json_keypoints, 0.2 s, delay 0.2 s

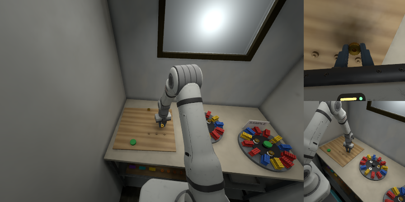R 561 136 51, -1 0 -100, 31 -95 0, 24. Base. Camera 6 159 807, 73 7 -67, 10 -99 0
{"arm": {"points": [561.6, 135.8, 170.6, 554.2, 156.7, 50.6, 567.7, 114.3, 50.6]}, "base": [0.0, 0.0, 0.000]}

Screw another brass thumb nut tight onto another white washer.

{"arm": {"points": [579.8, 73.6, 200.9, 566.2, 87.6, 81.0, 592.3, 59.2, 80.9]}}
